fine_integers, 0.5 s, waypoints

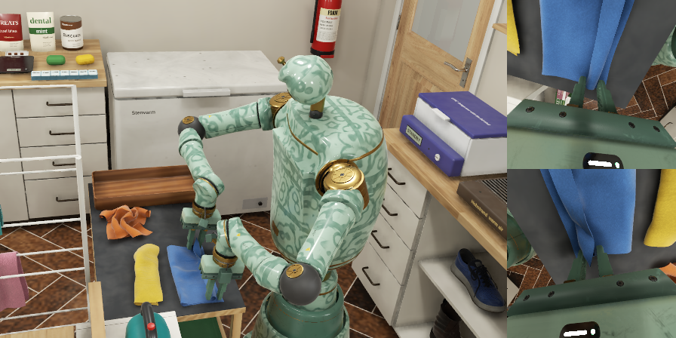R 400 -27 22, 17 1 -98, 98 1 17, 20. L 389 197 20, 17 0 -99, -99 0 -17, 22. Base. Camera 712 1371 1132, -28 -82 -50, -96 28 8
40027,-2709,2159,21175,21499,1944,1953,38872,19731,1985,-21367,21323,-1859,2161,0,0,0

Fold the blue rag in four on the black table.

35009,-3484,2058,22343,22677,-567,1953,34480,19930,1935,-22547,22514,622,2161,-7,0,1
